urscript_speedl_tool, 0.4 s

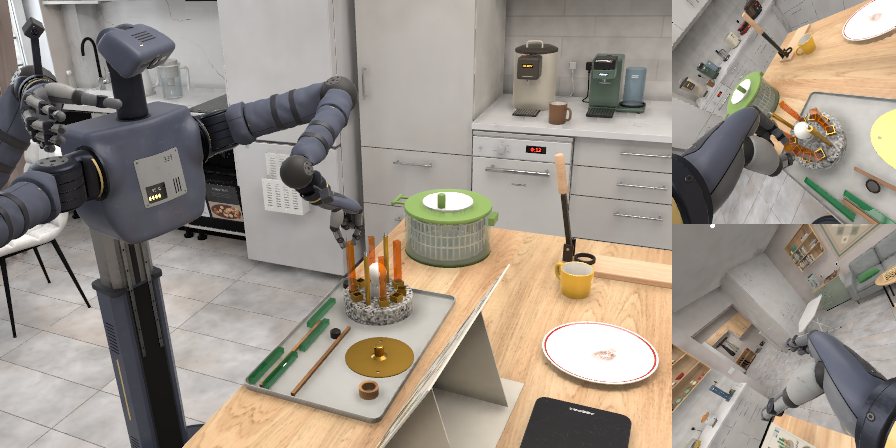R -369 219 959, 92 13 -37, -37 -5 -93, 96, tips 15 -12 123, 21 106 124, 4 106 125, -13 107 122, -28 104 102. L -10 669 1443, 2 100 4, -88 4 -47, 4, tips 15 -33 124, 16 -59 125, 7 -45 66, -10 -42 59, -22 -41 53. Camera 866, -2 40 92, 100 6 0

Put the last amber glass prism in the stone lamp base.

speedl(in_tool([0.000, 0.000, 0.000, 0.00, 0.00, 0.00]), a=5) # right
rq_move(0) # right
set_thumb([0.000, 0.000, 0.000]) # right
set_index([0.000, 0.000, 0.000]) # right
set_middle([0.000, 0.000, 0.000]) # right
set_ring([0.000, 0.000, 0.000]) # right
set_little([0.000, 0.000, 0.000]) # right
speedl(in_tool([0.012, -0.018, 0.038, 0.01, -0.04, 0.00]), a=5) # left
rq_move(255) # left
set_thumb([0.000, 0.000, 0.000]) # left
set_index([0.000, 0.000, 0.000]) # left
set_middle([0.000, 0.000, 0.000]) # left
set_ring([0.000, 0.000, 0.000]) # left
set_little([0.000, 0.000, 0.000]) # left
